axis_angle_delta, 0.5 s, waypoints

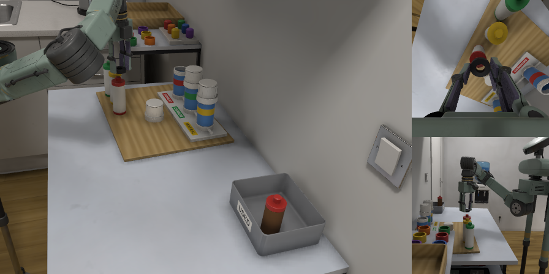R 576 81 185, 0 0 -100, 81 58 0, 40. Base. Camera 427 -1079 652, 32 78 -53, 94 -33 8

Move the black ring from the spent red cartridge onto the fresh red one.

position: -0.1 0.1 -0.2; rotation: 0.47 0.75 -0.46 0.5; gripper: 3.1
